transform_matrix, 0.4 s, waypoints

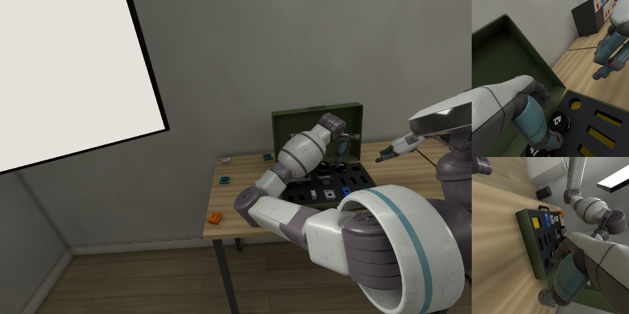R 667 -251 928, 61 10 -79, -16 99 0, 48, tips 22 11 153, 21 105 155, 9 54 93. L 745 -70 918, 3 -2 -100, -76 65 -3, 70, tips 21 -11 153, 34 -101 154, 9 -101 155. Base. Camera -223 477 1601, 86 -6 -51, -15 -98 -14
right matrix: -0.778 -0.159 0.607 0.667 -0.125 0.987 0.097 -0.251 -0.615 -0.001 -0.788 0.928; gripper: 0.048; thumb: 0.022 0.011 0.153; index: 0.021 0.105 0.155; middle: 0.009 0.054 0.093
left matrix: -0.648 -0.761 0.025 0.745 -0.762 0.648 -0.018 -0.070 -0.002 -0.031 -1.000 0.918; gripper: 0.070; thumb: 0.021 -0.011 0.153; index: 0.034 -0.101 0.154; middle: 0.009 -0.101 0.155
base: 0.000 0.000 0.000

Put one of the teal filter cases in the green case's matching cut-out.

right matrix: -0.778 -0.160 0.607 0.669 -0.125 0.987 0.099 -0.160 -0.615 0.001 -0.788 0.948; thumb: 0.021 0.011 0.153; index: 0.022 0.105 0.155
left matrix: -0.623 -0.782 0.018 0.725 -0.782 0.623 -0.019 0.042 0.003 -0.026 -1.000 0.949; gripper: 0.078; thumb: 0.021 -0.008 0.153; index: 0.034 -0.107 0.154; middle: 0.009 -0.107 0.155
